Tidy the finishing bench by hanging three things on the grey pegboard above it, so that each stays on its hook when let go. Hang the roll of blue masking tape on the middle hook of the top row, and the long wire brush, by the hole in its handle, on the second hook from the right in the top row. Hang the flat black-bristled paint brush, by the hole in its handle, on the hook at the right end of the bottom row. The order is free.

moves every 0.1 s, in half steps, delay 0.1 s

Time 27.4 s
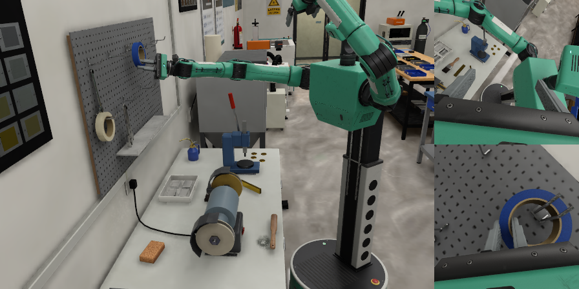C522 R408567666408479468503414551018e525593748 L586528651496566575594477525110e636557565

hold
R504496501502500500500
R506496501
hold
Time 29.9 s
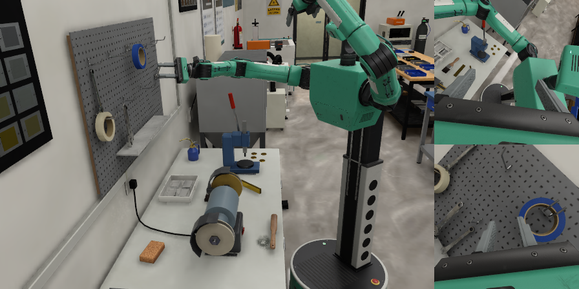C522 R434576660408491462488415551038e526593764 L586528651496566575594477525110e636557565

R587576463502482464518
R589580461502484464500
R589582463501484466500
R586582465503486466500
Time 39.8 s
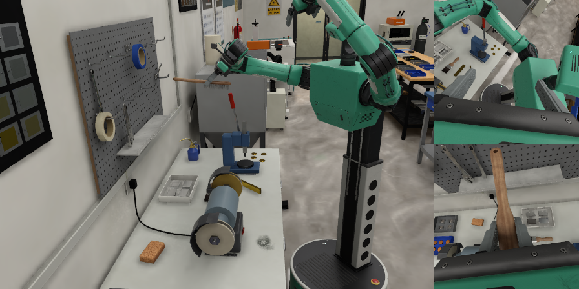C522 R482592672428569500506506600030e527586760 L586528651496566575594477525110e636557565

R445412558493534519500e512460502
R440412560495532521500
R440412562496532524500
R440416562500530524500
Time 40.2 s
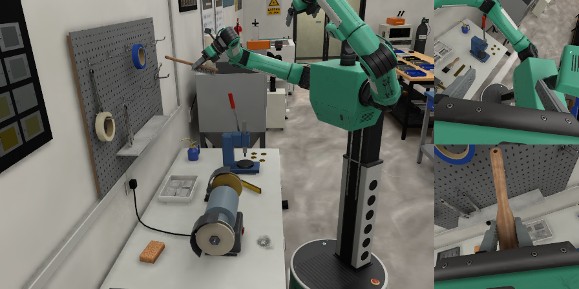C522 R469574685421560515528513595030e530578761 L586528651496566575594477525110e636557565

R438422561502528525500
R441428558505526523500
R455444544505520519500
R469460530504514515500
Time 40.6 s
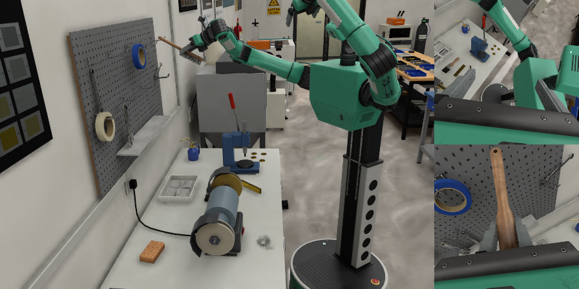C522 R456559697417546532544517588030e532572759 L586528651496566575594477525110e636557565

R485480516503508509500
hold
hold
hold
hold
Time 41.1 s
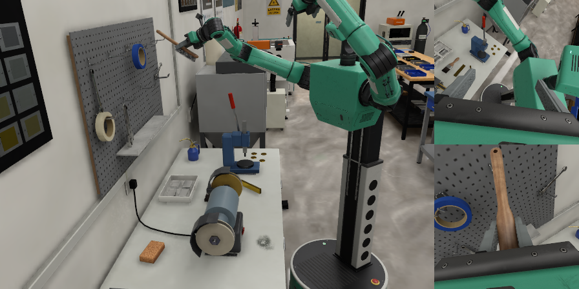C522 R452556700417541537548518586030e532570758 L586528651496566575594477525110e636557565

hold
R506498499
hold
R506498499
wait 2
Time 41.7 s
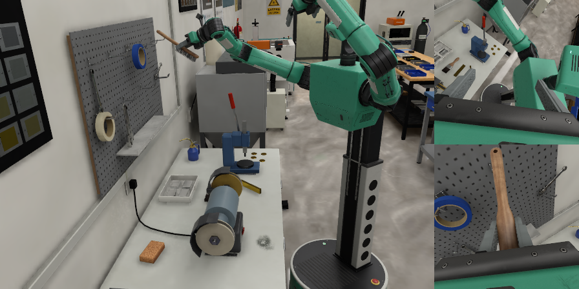C522 R453556699417541537548518586030e532570758 L586528651496566575594477525110e636557565

R503514496
R499530494
R497534495
R496526499
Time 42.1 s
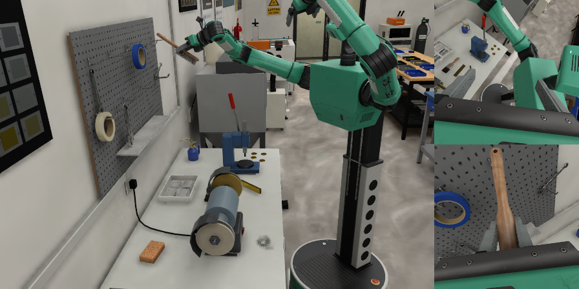C522 R452560698417541537547518586030e531572758 L586528651496566575594477525110e636557565

R495520503
R495516503
R496516501
R496516501
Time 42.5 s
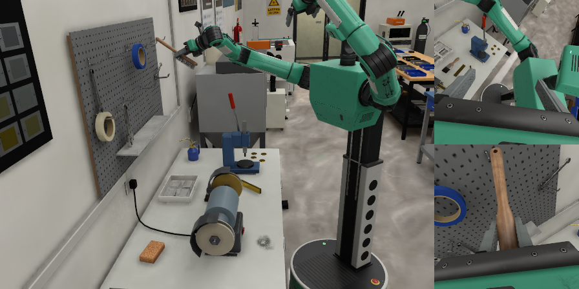C522 R450565699417541537547518586030e530575759 L586528651496566575594477525110e636557565

R494520501501500508500e497510504
R491522503502500516500
R485526504504502525500
R481528505504502529500
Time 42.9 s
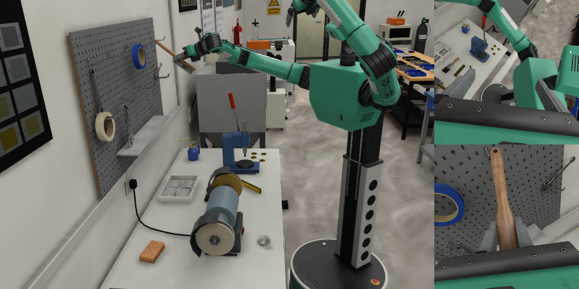C522 R448569699414534537545520587030e530577761 L586528651496566575594477525110e636557565

R477528505503502533500
R477526505505502535500
R475524504505502535500
R475520504505502535500
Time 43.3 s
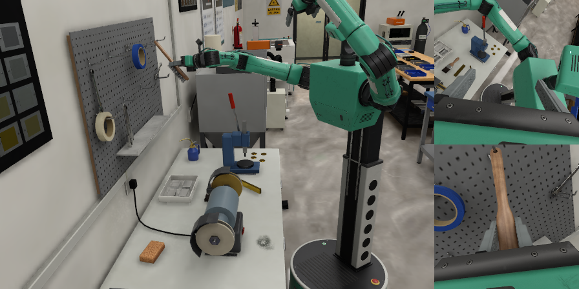C522 R441576700408512538540527588030e529583764 L586528651496566575594477525110e636557565

R473518504503502535500
R471516504503500535500
R471516506505500535500
R471514506505502535500
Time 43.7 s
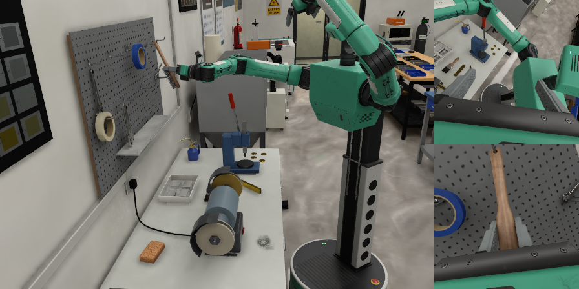C522 R434580701408489538532533589030e527588764 L586528651496566575594477525110e636557565

R468512511509500536500
R469510516513498534500
R470510526522494530500
R473510532528494527500e500514512
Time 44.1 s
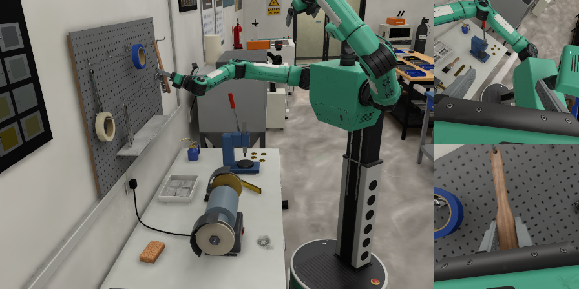C522 R426583704413465535524532592030e526594763 L586528651496566575594477525110e636557565

R474508540533494523500e501510518
R475504543536496518500e503508523
R477502545536496514500e504506527
R481498542533498509500e506502527
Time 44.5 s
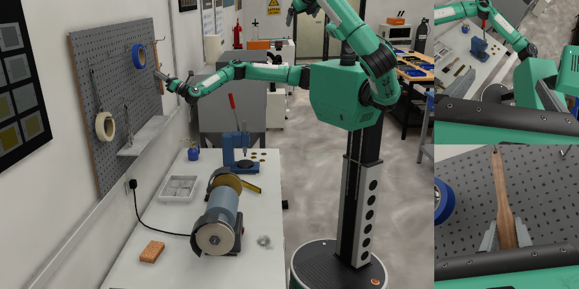C522 R420585712419445520516512598030e527596768 L586528651496566575594477525110e636557565

R492496525521498505500e502500512
R501496508
hold
hold
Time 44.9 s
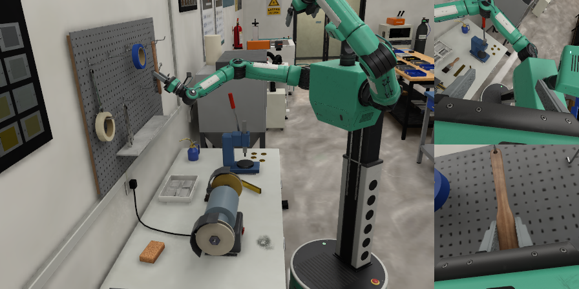C522 R417585717420441512515500599030e528596773 L586528652496566575594477525110e636557565

hold
hold
hold
R506494501
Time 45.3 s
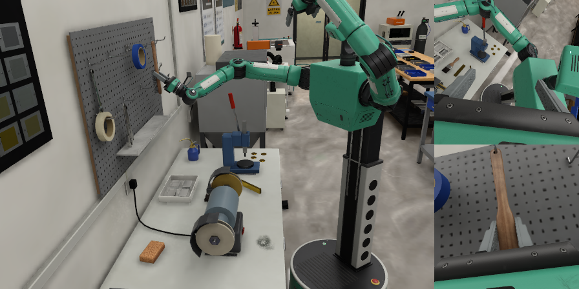C522 R418585717420441512515500599030e528596773 L586528651496566575594477525110e636557565

hold
hold
hold
hold
R504498499500500500530
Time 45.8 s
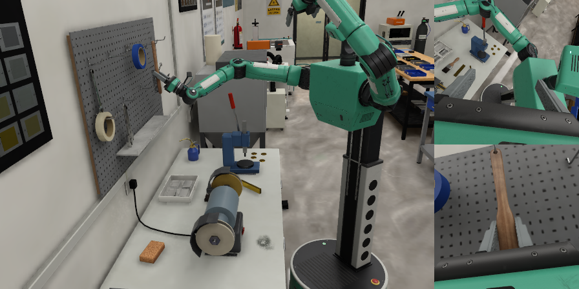C522 R418585717420441512515500599030e528595773 L586528651496566575594477525110e636557565

hold
hold
hold
hold
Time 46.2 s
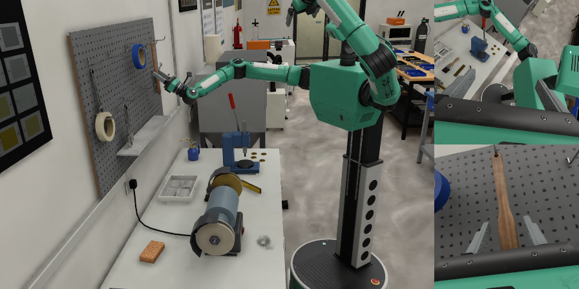C522 R418585717420441512515500599060e528595773 L586528651496566575594477525110e636557565

hold
R527496496
R550498493
R566506490502498498500
R569518486503494494500
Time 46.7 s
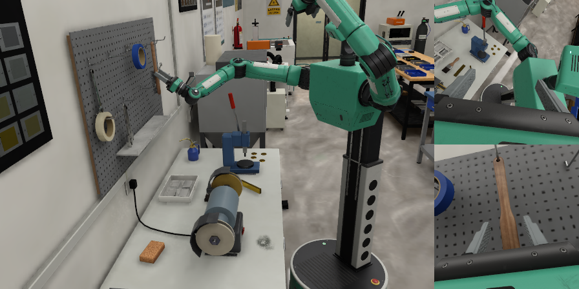C522 R422585716420441512515500599060e529595776 L586528651496566575594477525110e636557565

R562544481506486487500
R550568477507480479500e513504536
R542584474510476473500
R541582472512476474500
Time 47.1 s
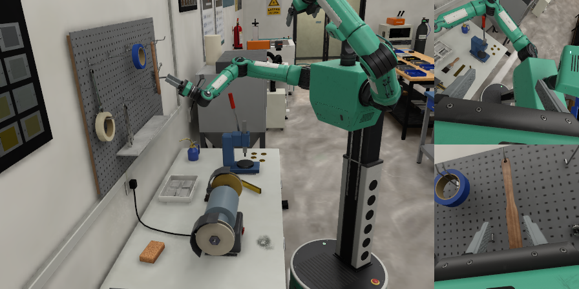C522 R435595712414449502506496600060e532595785 L586528651496566575594477525110e636557565

R539584472514476474500
R539580470514474476518e510504524
R539578470516474476500
R537578467516474476500
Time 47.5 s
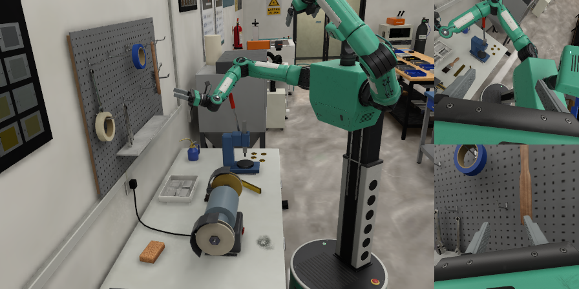C522 R442612707407467483486487598072e535597793 L586528651496566575594477525110e636557565

R537580467516474476500e507526519
R538580465518474476500e507528519
R535580467517474478500e504516511
R536578465517476478500
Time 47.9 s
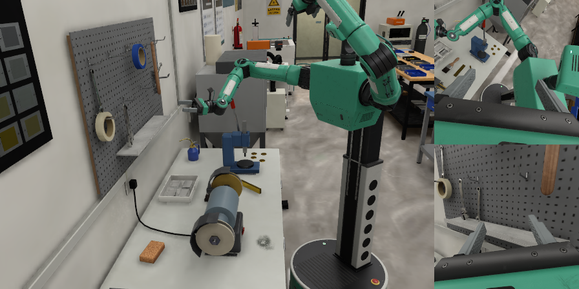C522 R450629700408486462465480592078e537601798 L586528651496566575594477525110e636557565

R536576465518476476500
R536578463520476477500
R533580467518476476500e495518493
R531580466518476476500e493518491
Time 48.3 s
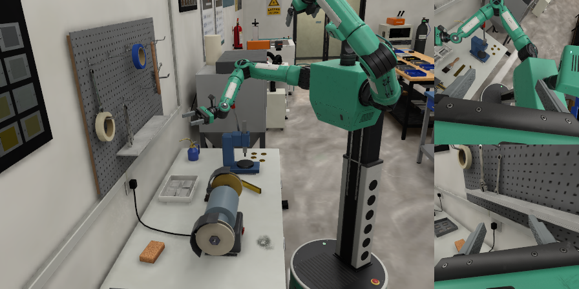C522 R457646693416506446446476581078e537602799 L586528651496566575594477525110e636557565

R531582470518476474500e489506480
R531582470520476475500
R530586474520478475500
R530586478520480475500
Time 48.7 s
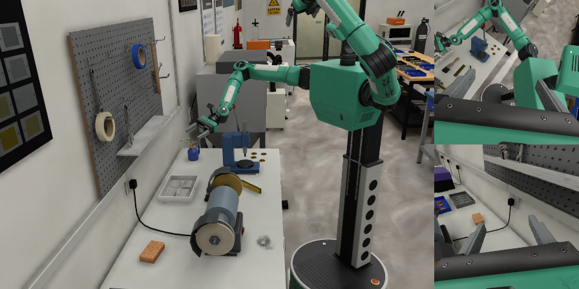C522 R463664686429528435429478567078e536603796 L586528651496566575594477525110e636557565

R528592486520480473500
R526592492520482475500
R526600500520482475500
R527604506522482475500
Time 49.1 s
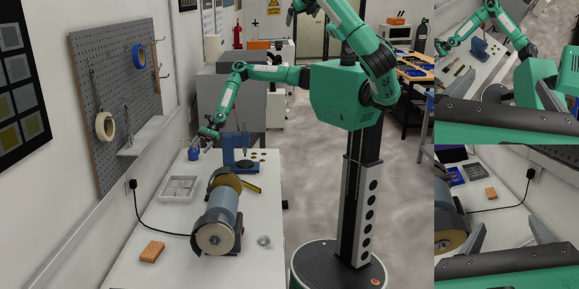C522 R468684683446549432417484553078e532603789 L586528651496566575594477525110e636557565

R528608514522482475500
R527608522524482477500
R526610530523480479500
R525606534523480483500
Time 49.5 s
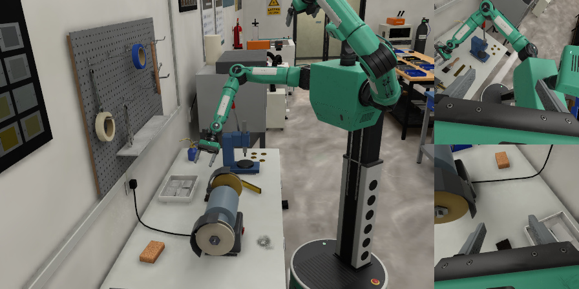C522 R473707686466568435409492540078e529606780 L586528651496566575594477525110e636557565

R526606540522482485500
R526602544522482487500
R524596544522482489500
R522588544519482493500e503560482
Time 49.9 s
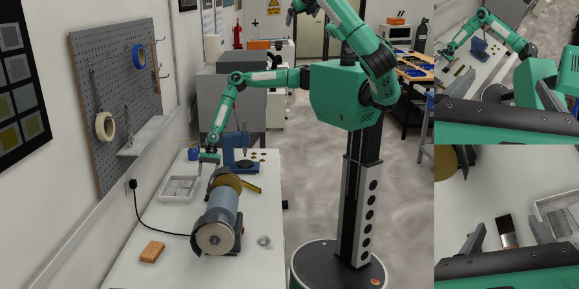C522 R478730694483581443403498525078e527616774 L586528651496566575594477525110e636557565

R517568535515486494500e505556491
R512548526510492498500e507546497
R506522511506496499500
R505506505
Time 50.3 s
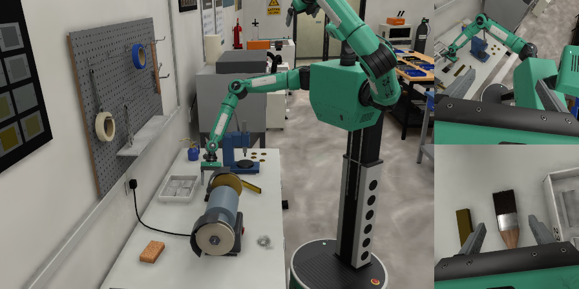C522 R481745701493587451401500515078e528626772 L586528651496566575594477525110e636557565

hold
hold
hold
hold
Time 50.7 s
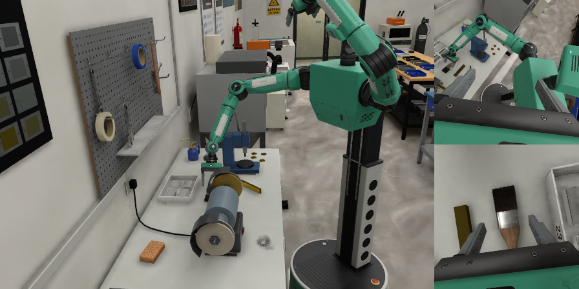C522 R481746702493588452401500515078e528627771 L586528651496566575594477525110e636557565

hold
R500496498
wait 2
R502498500
hold
R504508499
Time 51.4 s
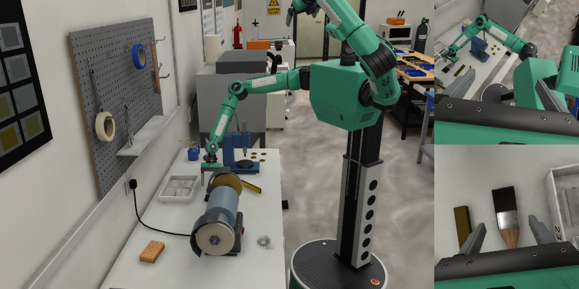C522 R481746701493588452401500515078e528627771 L586528651496566575594477525110e636557565

R505526495
R505540491
R504542488
R503536492500500500490
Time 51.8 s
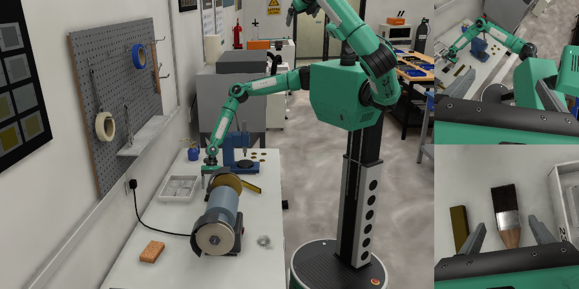C522 R481751700493588452401500515078e529632769 L586528651496566575594477525110e636557565

R503524494
R503512496
R502504498500500502500
R502498500
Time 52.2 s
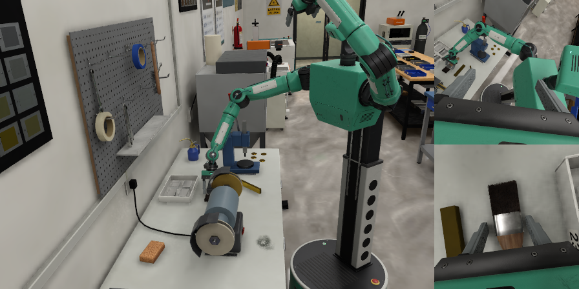C522 R481757699494588452401501514068e530638767 L586528651496566575594477525110e636557565

hold
R502496500500500500474
hold
hold
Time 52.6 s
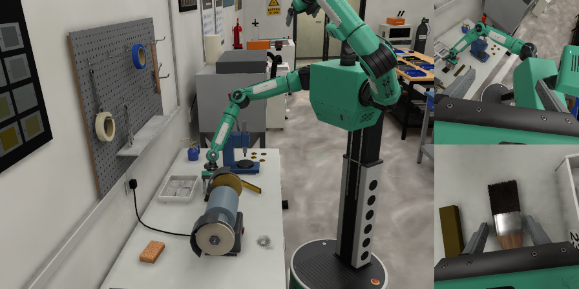C522 R481757699493587452401500514062e530638767 L586528651496566575594477525110e636557565

hold
R502488500
R502472500
R502456500
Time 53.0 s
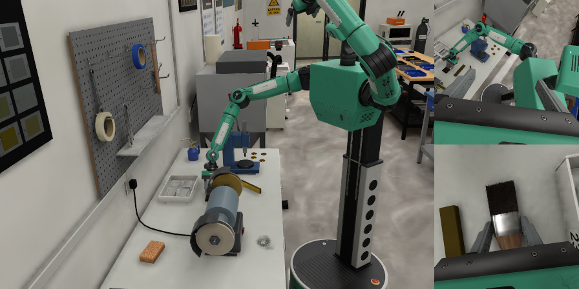C522 R481757699493587452401500514051e530637767 L586528651496566575594477525110e636557565

R504446501
R504444499
R502454500e496472512
R502470500e500490510
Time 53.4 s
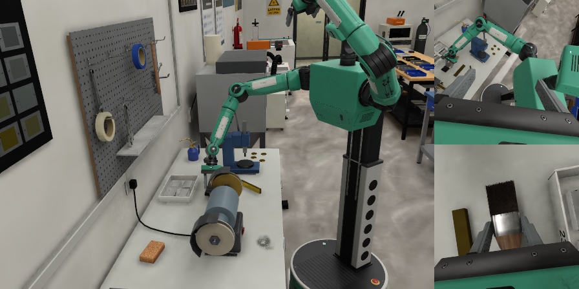C522 R481747699493587452401500515051e528628770 L586528651496566575594477525110e636557565

Re501500504
hold
R504498501
hold
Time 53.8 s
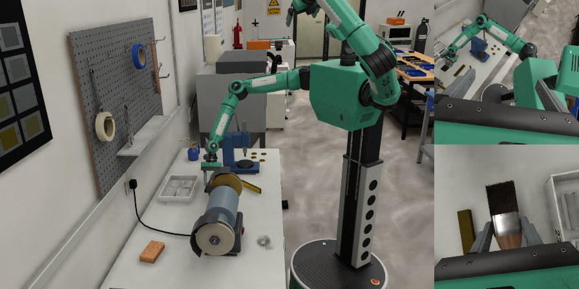C522 R481744699493587452401500514051e528626772 L586528651496566575594477525110e636557565

R500484498502496502500
R495462495501490504500e501490508
R489432492501482508500e501474518
R487408492500474512500e502462527
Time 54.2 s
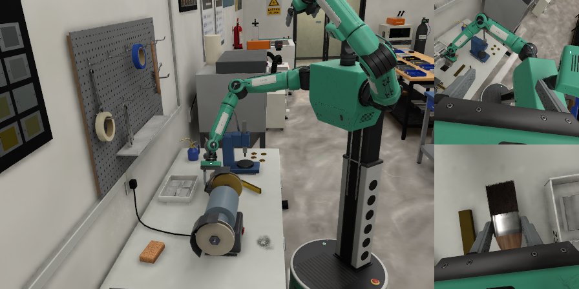C522 R481740699493587452401499511051e528624773 L586528651496566575594477525110e636557565

R487392490498470514500e505460533
R489386492496468516500e508460538
R490382497493468517500e512462542
R494384499493468519500
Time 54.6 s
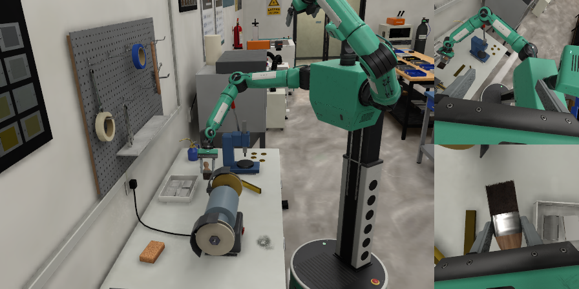C522 R477720697495586449401489491051e529615781 L586528651496566575594477525110e636557565

R500384502491470521500
R503382507488470523500
R504384513488472523500
R503384519490474523500e529472551
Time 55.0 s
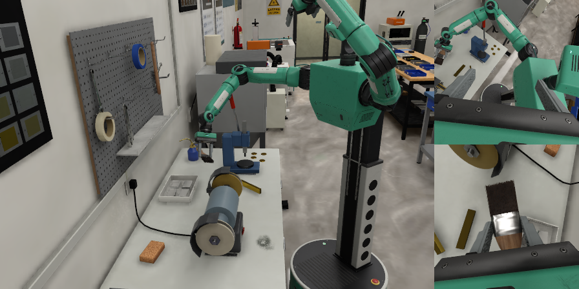C522 R476696697494582443408473471051e534607792 L586528651496566575594477525110e636557565

R505386523490474525500e529476549
R506388529492476525500e533476550
R505390533496478524500
R502392537501480522500
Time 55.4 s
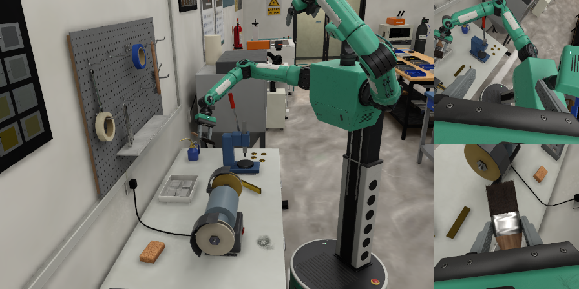C522 R477672702491576436422455457051e541602804 L586527651496566575594477525110e636557565

R498394540505482519500
R495394546509484518500
R492396549514486514500
R488400551518486513500e508468503
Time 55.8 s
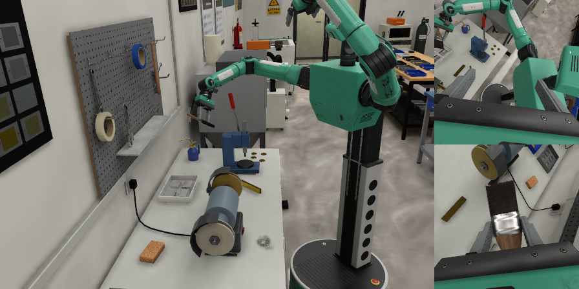C522 R476650711488577437436446446051e547598812 L586528651496566575594477525110e636558565

R482402552521488509500e498460490
R478402553525488506500e491456478
R475404555530488503500e483452465
R471406554535488499500e477444450
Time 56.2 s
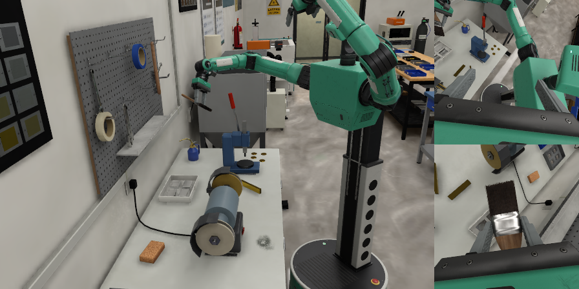C522 R472630723488584447446450433051e549591812 L586528651496566575594477525110e636557565

R469408554537490498500
R468412550537492496500
R473426542533494495500
R481444531527494496500
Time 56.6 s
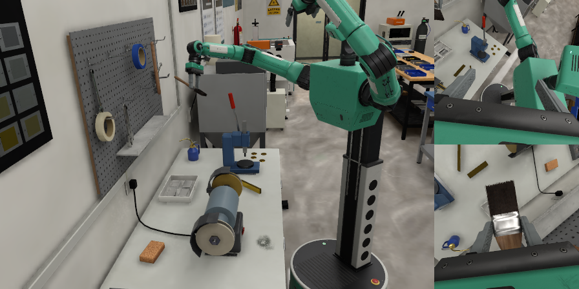C522 R464612734493595469451469418051e545579802 L586528651496566575594477525110e636557565

R489466519518496499500
R497484508
hold
hold
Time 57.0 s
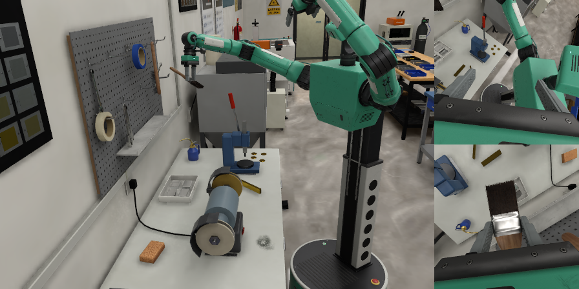C522 R461604739496598482453482414051e542574794 L586528651496566575594477525110e636557565

hold
hold
hold
R505498495
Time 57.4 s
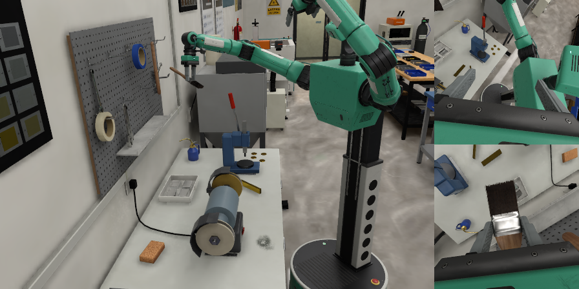C522 R461604739496598482453482414051e542574794 L586528652496566575594477525110e636557565

hold
hold
hold
R491510503
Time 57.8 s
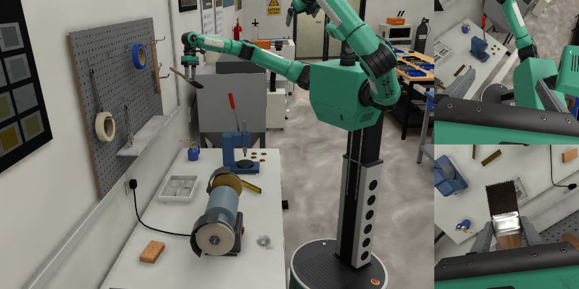C522 R461604739496598482453482414051e542574794 L586528651496566575594477525110e636557565

R481522505
R481524505
R487520504
R493516503
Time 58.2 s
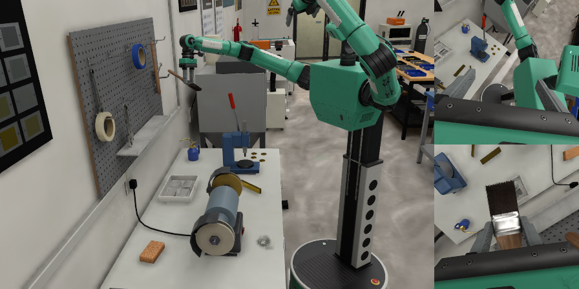C522 R457608740496598482453482414051e541575793 L586528651496566575594477525110e636557565

R496514501
R496514499
R496516499
R494520501501500508500
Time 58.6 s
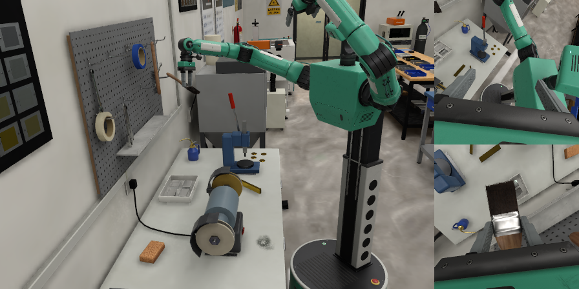C522 R455612740496598482453482414051e540577792 L586528651496566575594477525110e636557565

R492524501502500516500e504506515
R488528502505500523500e511506522
R486530502506500529500
R482532501505500533500
